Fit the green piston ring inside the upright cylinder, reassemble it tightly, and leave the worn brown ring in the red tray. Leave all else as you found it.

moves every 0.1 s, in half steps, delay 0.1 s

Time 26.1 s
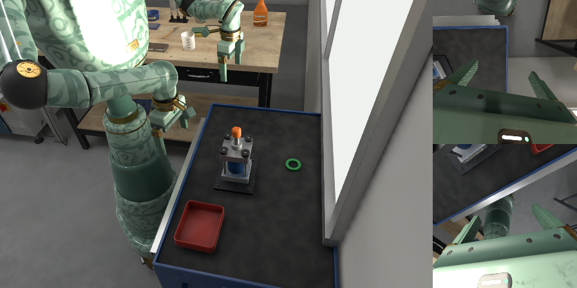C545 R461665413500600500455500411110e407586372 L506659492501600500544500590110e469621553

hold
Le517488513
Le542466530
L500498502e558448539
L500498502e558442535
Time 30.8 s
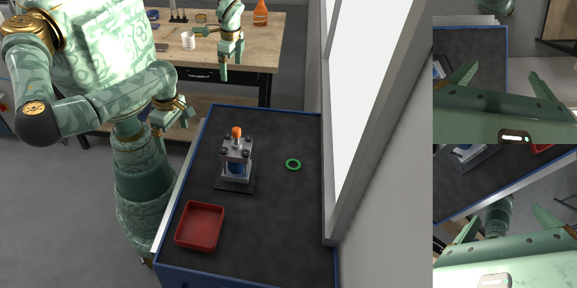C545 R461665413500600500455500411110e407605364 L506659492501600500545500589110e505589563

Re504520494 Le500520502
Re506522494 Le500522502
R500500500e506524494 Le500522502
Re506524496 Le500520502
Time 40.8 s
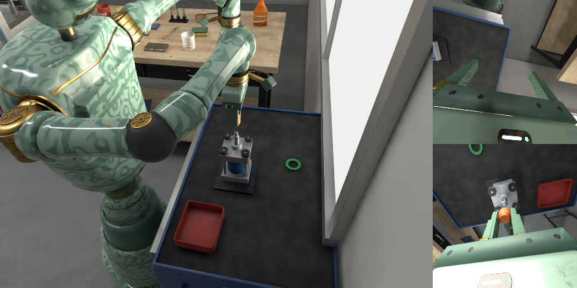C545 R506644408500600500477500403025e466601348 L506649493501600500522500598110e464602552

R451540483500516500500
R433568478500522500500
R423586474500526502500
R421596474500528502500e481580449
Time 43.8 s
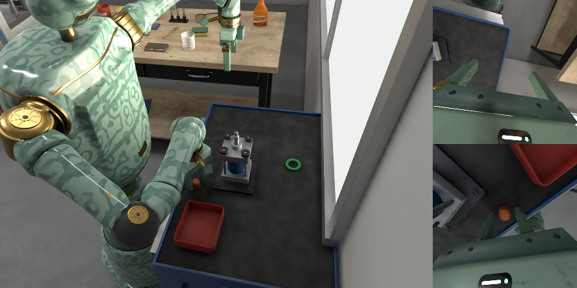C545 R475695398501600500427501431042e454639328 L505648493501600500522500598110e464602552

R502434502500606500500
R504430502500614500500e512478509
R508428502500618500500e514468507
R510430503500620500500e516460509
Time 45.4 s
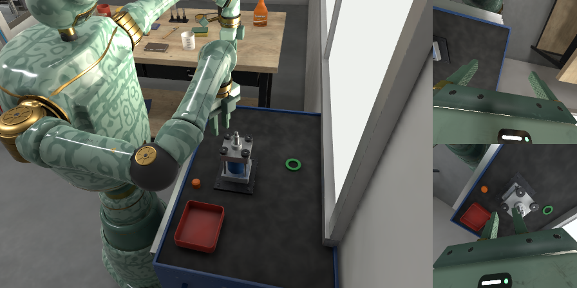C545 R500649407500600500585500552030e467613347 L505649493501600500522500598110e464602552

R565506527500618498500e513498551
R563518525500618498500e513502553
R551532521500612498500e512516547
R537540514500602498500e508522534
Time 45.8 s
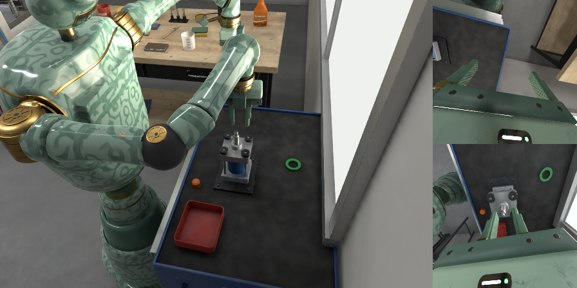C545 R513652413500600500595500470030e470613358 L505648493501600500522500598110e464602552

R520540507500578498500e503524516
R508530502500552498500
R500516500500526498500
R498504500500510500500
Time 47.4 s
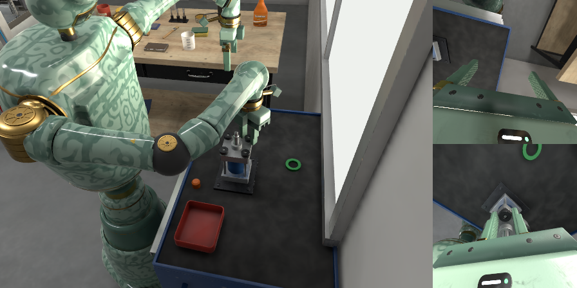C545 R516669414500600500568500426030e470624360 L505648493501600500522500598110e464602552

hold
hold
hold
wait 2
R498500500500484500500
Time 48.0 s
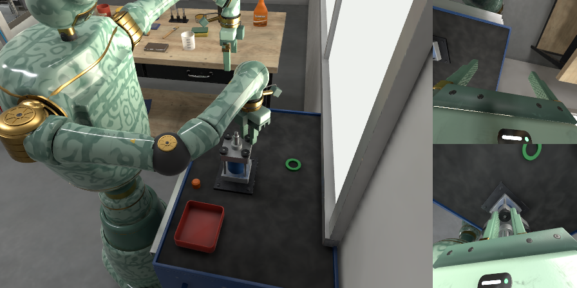C545 R517669414500600500568500426024e470624360 L505648493501600500522500598110e464602552

R498500500500462500500
R498500500500428500500
R498500500500396500500
R498500500500378500500
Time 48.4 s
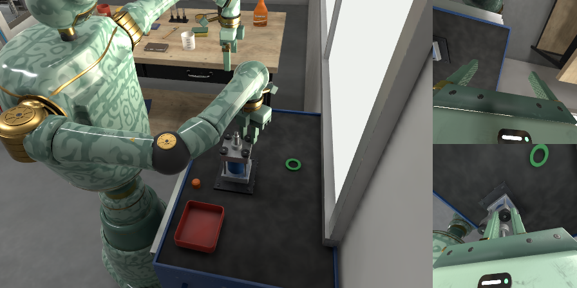C545 R517669414500600500590500456024e470621359 L505648493501600500522500598110e464602552

R498500500500374500500
R500500500500376500500
R500500500500376500500e500486498
R500500500500376500500
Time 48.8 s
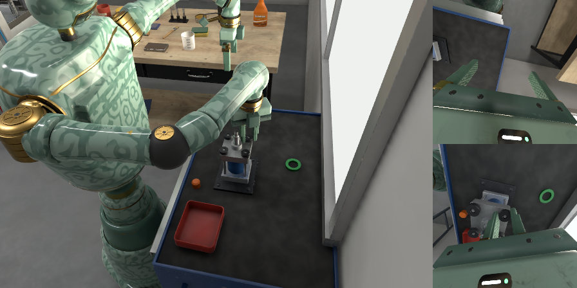C545 R517669414500600500590500543024e470616359 L505648493501600500522500598110e464602552

R500500500500376500500
R500500500500376500500
R500500500500374500500
R500500500500374500500
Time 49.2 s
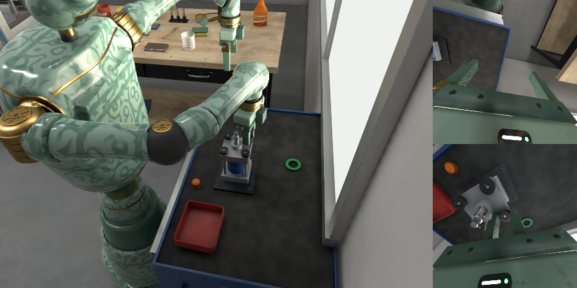C545 R516669414500600500523500597024e470612359 L505648493501600500522500598110e464602552

R500500500500374500500
R500500500500376500500
R500500500500374500500
R500500500500374500500
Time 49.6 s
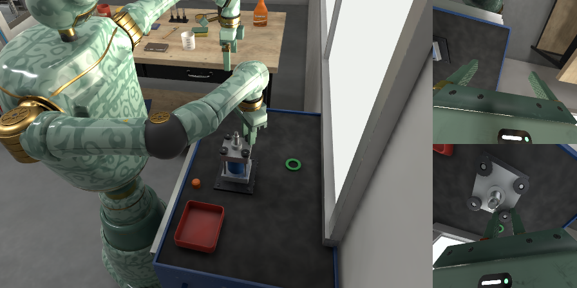C545 R517669414500600500438500578024e470608359 L505648493501600500522500598110e464602552

R500500502500376500500e500492504
R500500502500376500500
R498500502500376500500
R498500502500376500500
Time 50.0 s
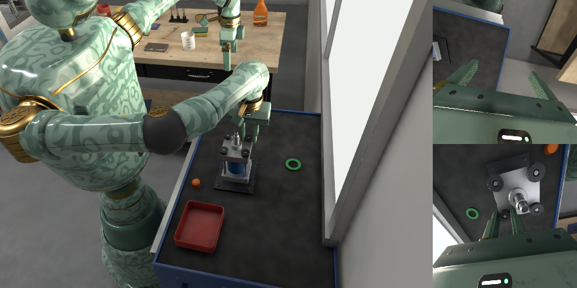C545 R517669414501600500400501501024e469606360 L505648493501600500522500598110e464602552

R498500502500374502500
R498500502500374502500
R498500502500382500500
R498500500500424500500
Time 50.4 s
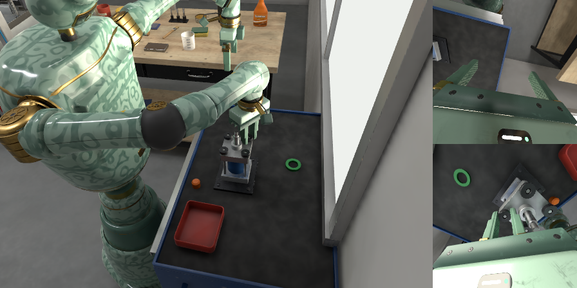C545 R517669414501600500437500422024e469603360 L505648493501600500522500598110e464602552

hold
hold
hold
R498500502500516502510
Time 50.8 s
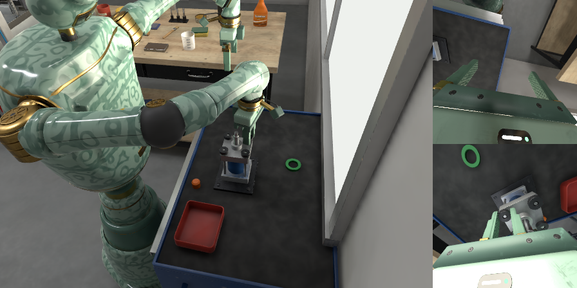C545 R517669414501600500456500410024e469603360 L505648493501600500522500598110e464602552

R498500502500536502506
R498500500500572500500e502514496
R500500498500604498500
R500500498500622500500
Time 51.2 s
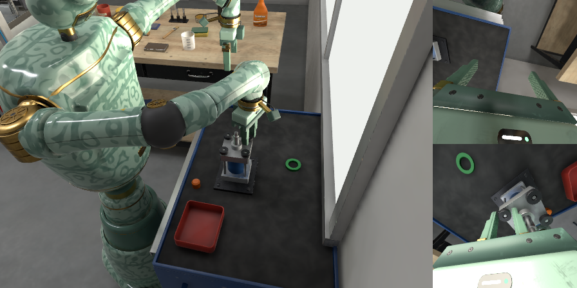C545 R516669414500600500427500432030e469605360 L505649493501600500522500598110e464602552

R500498500500626500500
R498498502500626500500
R498498500500624500500
R500500498498624500500
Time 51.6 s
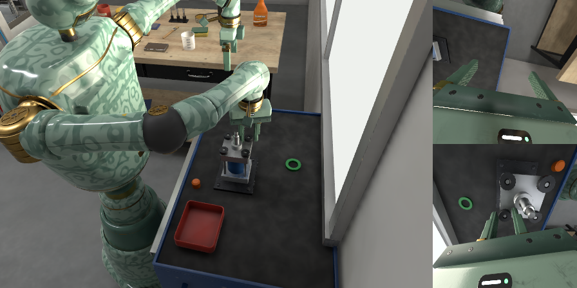C545 R517669414500600500401500515030e470607359 L505648493501600500522500598110e464602552

R500500500498626500500
R498500502500626500500e502520498
R498498500500624500500
R498498498500624500500
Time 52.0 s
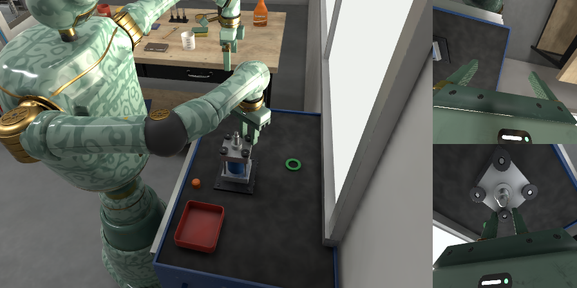C545 R517669414500600500450500587030e470610359 L506648493501600500522500598110e464602552

R500500500498626500500
R500500502498626500500
R498500502500626500500
R498498500500624498500e500524496
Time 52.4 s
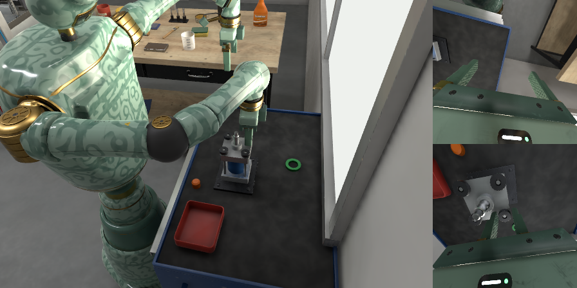C545 R517669414500600500537500593030e470613359 L505649493501600500522500598110e464602552

R498498498500624500500
R500500498500624500500
R500500500498626500500
R500500500498624500500
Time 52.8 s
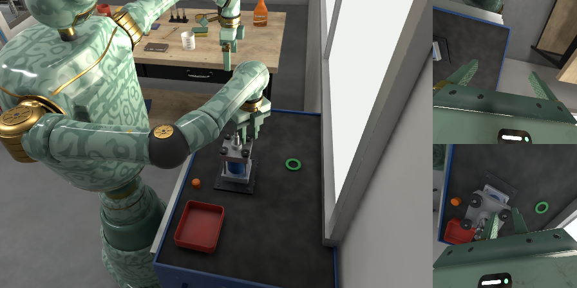C545 R517669414501600500596499529030e470618359 L505648493501600500522500598110e464602552

R498498500500624500500
R498498500500626500500
R498500500500614500484
R500500500500560500500
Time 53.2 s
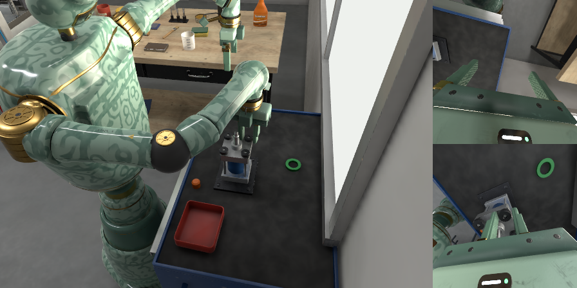C545 R517669414500600500583500444030e470622360 L505648493501600500522500598110e464602552

R500500500500494500500
R500500500500432500500e500496498
R500500500500396500500
R500500500500378500500
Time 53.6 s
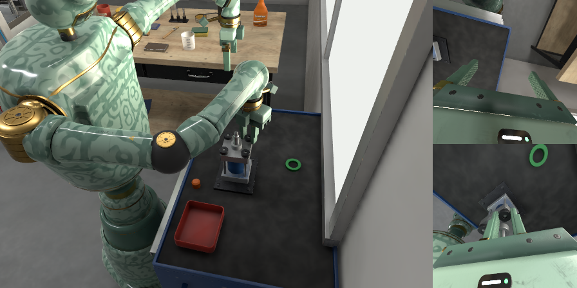C545 R517669414500600500590500456025e470621359 L505649493501600500522500598110e464602552

R498500500500374500500
R498500500500374500500
R500500500500376500500
R500500500500376500500
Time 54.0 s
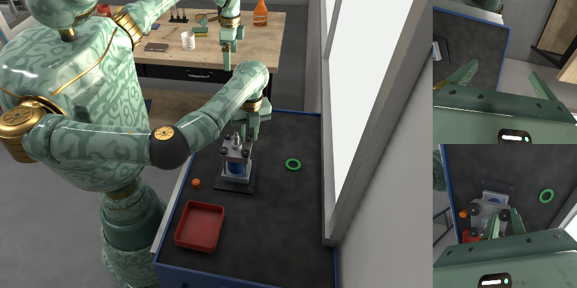C545 R517669414500600500590500543025e470616359 L505648493501600500522500598110e464602552

R500500500500376500500
R500500500500374500500
R500500500500374500500
R500500500500374500500e500490502
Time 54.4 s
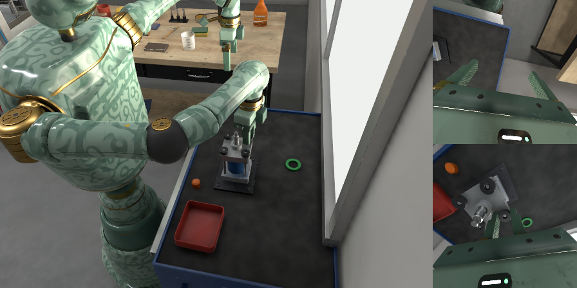C545 R517668414500600500523500597025e470611359 L505648493501600500522500598110e464602552

R500500500500374500500
R500500500500376500500
R500500500500376500500
R500500500500374500500
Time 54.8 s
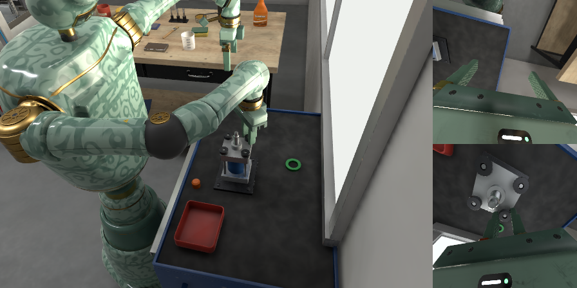C545 R517668414500600500438500579025e470608359 L505648493501600500522500598110e464602552

R498500500500374500500
R498502500500374500500
R498502500500376500500
R498502500500376500500
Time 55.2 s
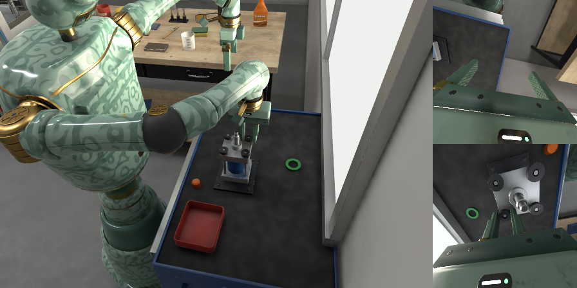C545 R517668414500600500400500500025e469605360 L505648493501600500522500598110e464602552

R498502500500374500500
R498502500500374502500
R498502500500384502500e500500502
R498502500500426502500
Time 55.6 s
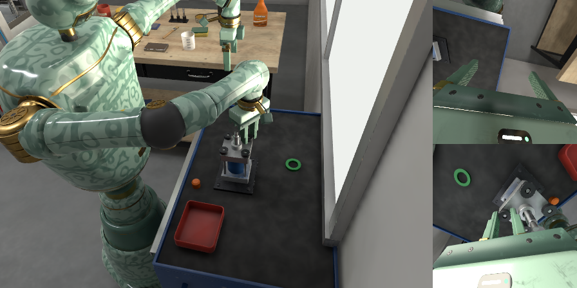C545 R517668414501600500437500422025e469603360 L505648493501600500522500598110e464602552

R498502500500470502500
hold
R498502500500500500500
hold
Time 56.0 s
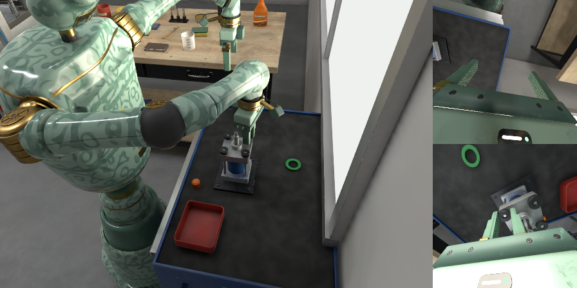C545 R517668414500600500457500410025e469603360 L505648493501600500522500598110e464602552

hold
R498500500500500500500
hold
hold
hold
R498498500500500500500
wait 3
R498500500500504500510
R498500500500518500505
R498500500500536500500
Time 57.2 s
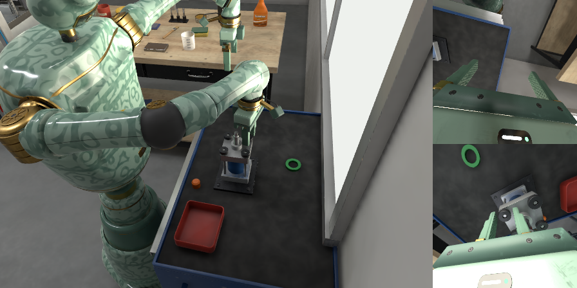C545 R517668414500600500453500412033e469603360 L505648493501600500522500598110e464602552

R500500500500572500500
R500500500500606500500
R500500500500622500500
R498498500500624500500
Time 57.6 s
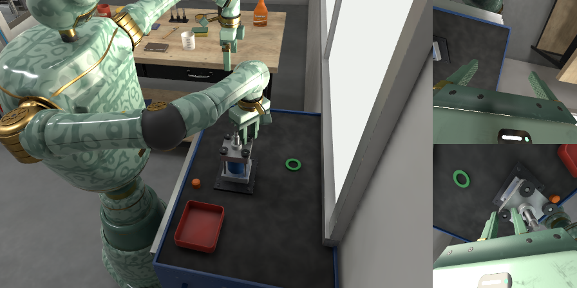C545 R517669414500600500409500460030e469605360 L505648493501600500522500598110e464602552

R498498500500626500500
R498500500500624500500
R500500500500624500500
R500500500498626500500e502518500
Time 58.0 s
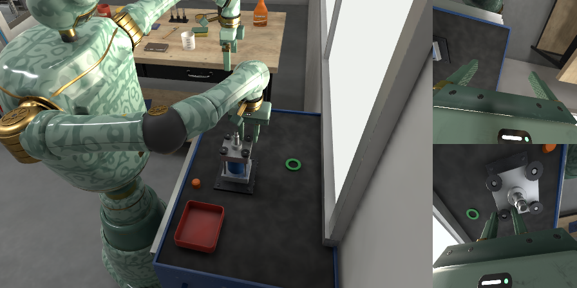C545 R517669414500600500411500546030e470607359 L505648493501600500522500598110e464602552

R500498500498626500500
R498500500500624500500
R498498500500624498500
R498500500500626500500
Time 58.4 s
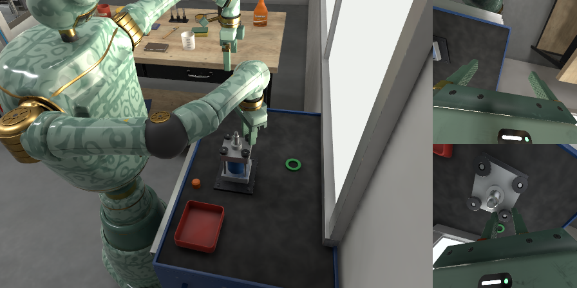C545 R517668414500600500481500598030e470610359 L505648493501600500522500598110e464602552

R500500500500624500500
R500498500500626500500
R498500500498624500500e502522502
R498500500498624500500
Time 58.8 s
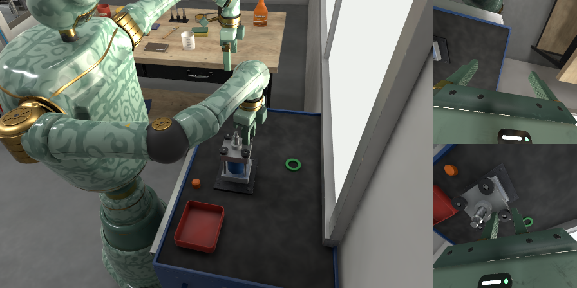C545 R517669414500600500565500576030e470614359 L505649493501600500522500598110e464602552

R500500500500626500500
R500498500500624500500
R500498500500624500500
R498498500500626500500
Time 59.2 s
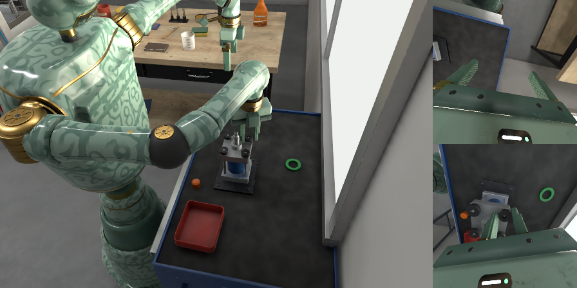C545 R517668414500600500600500496030e470618359 L505648493501600500522500598110e464602552

R498500500500624500500
R498500500500614500485e500528504
R500500500500560500500
R500500500500494500500
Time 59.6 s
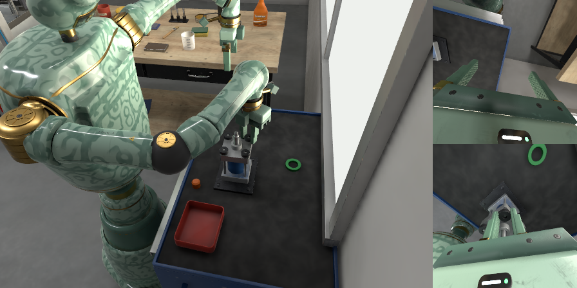C545 R517668414500600500572500431024e470622359 L506649493501600500522500598110e464602552

R500500500500434500500
R500500500500396500500
R500500500500378500500
R500500500500374500500
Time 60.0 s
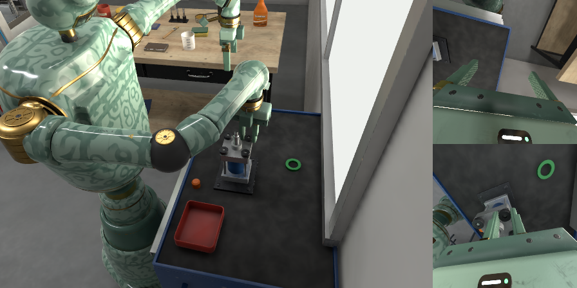C545 R517668414500600500599500488024e470618359 L505648493501600500522500598110e464602552

R500500500500374500500
R500500500500376500500
R500500500500376500500
R500500500500374500500
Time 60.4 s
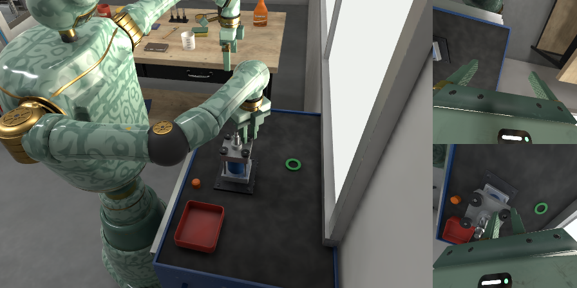C545 R517668414500600500571500570024e470613359 L505648493501600500522500598110e464602552

R500500500500374500500
R500500500500374500500e498488500
R500500500500376500500
R500498500502376500500
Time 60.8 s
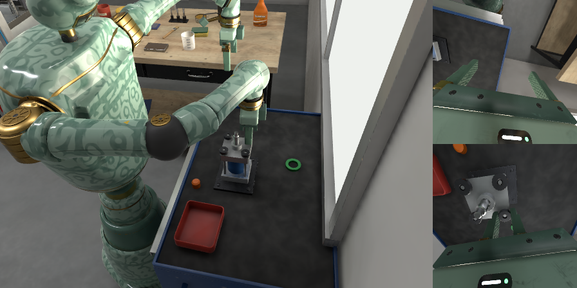C545 R517668414500600500490500599024e470610359 L505648493501600500522500598110e464602552

R500498500502374500500
R498498500500374500500
R498498500502376500500
R498498500502376500500
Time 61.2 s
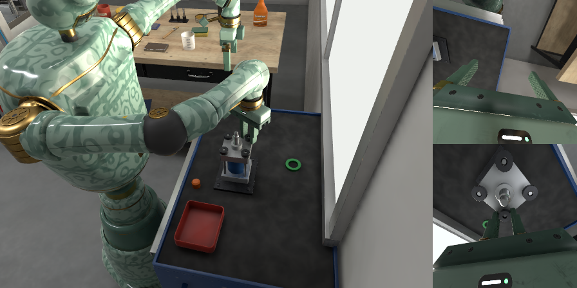C545 R517668414500600500416500554024e470607359 L506649493501600500522500598110e464602552

R498498500500374500500
R498498500500374500500
R498498500500376500500e500494502
R498498500500376500500
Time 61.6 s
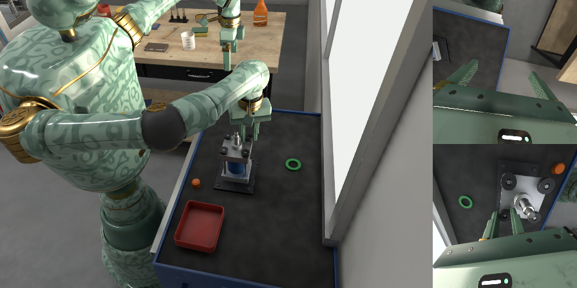C545 R517668414501600500405500468024e469604360 L506649493501600500522500598110e464602552

R498498500500374502500
R498498500500382500500
R498498500500426500500
R498498500500470502500
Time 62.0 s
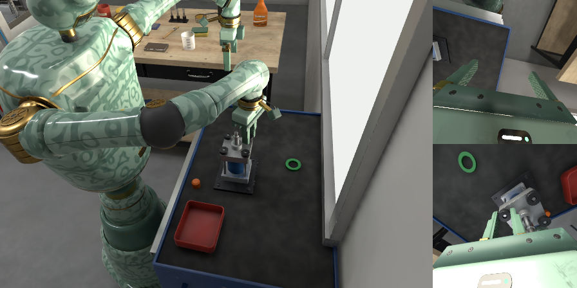C545 R517668414501600500454500411024e469603360 L506648493501600500522500598110e464602552

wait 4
R498498500500500500500
hold
R496496500
hold
hold
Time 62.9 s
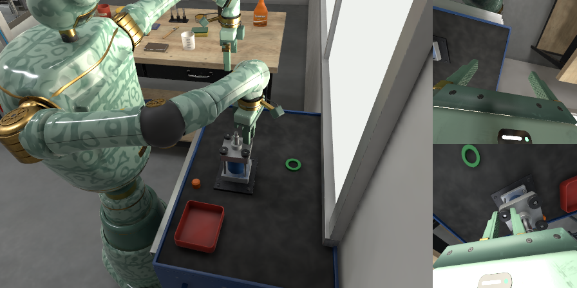C545 R517668414500600500457500410024e469603360 L506649493500600500522500598110e464602552

hold
R498496500500516500510
R498496500500538500506
R498498500500574500500
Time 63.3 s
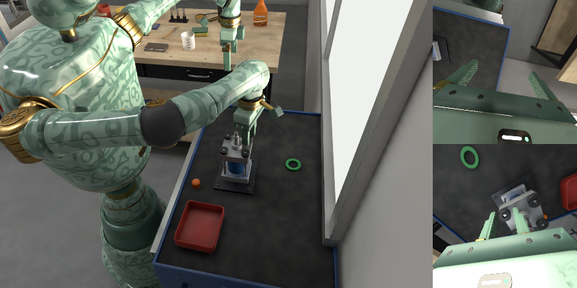C545 R517668414500600500446500416030e469603360 L505648493501600500522500598110e464602552

R498500500500604500500
R498500500500620500500
R498500500500624500500e502514496
R498500500500624500500
